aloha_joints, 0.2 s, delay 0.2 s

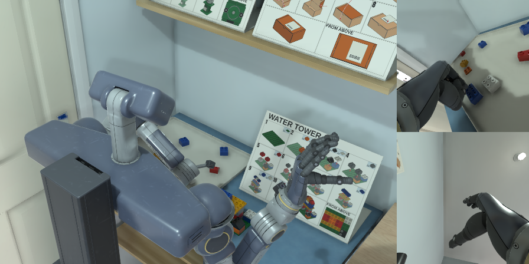R joints 23 19 24 144 33 -13 -50, 294 -415 530, 53 -74 42, -13 41 90, 96, tips 15 -12 123, 21 106 124, 4 106 125, -13 107 122, -28 104 102. L joints 24 87 -120 109 50 -114 152, 427 226 48, 16 30 -94, -45 -82 -34, 0, tips 21 -44 80, 17 -47 124, 6 -44 74, -10 -40 66, -22 -38 60. Torso joints 544. Base. Camera -584 -744 1229, 62 53 -58, 65 -76 1
[0.413, 1.512, -2.102, 1.907, 0.867, -1.990, 2.657, 0.00, 0.021, -0.044, 0.080, 0.017, -0.047, 0.124, 0.006, -0.044, 0.074, -0.010, -0.040, 0.066, -0.022, -0.038, 0.060, 0.400, 0.340, 0.415, 2.507, 0.571, -0.222, -0.866, 1.00, 0.015, -0.012, 0.123, 0.021, 0.106, 0.124, 0.004, 0.106, 0.125, -0.013, 0.107, 0.122, -0.028, 0.104, 0.102, 0.544, 0.000, 0.000, 0.000]

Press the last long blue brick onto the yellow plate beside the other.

[0.407, 1.483, -2.123, 1.885, 0.839, -1.974, 2.669, 0.00, 0.021, -0.044, 0.080, 0.017, -0.049, 0.125, 0.006, -0.044, 0.075, -0.010, -0.040, 0.066, -0.022, -0.038, 0.060, 0.401, 0.340, 0.414, 2.507, 0.572, -0.222, -0.866, 1.00, 0.015, -0.012, 0.123, 0.021, 0.106, 0.124, 0.004, 0.106, 0.125, -0.013, 0.107, 0.122, -0.028, 0.104, 0.102, 0.544, 0.000, 0.000, 0.000]
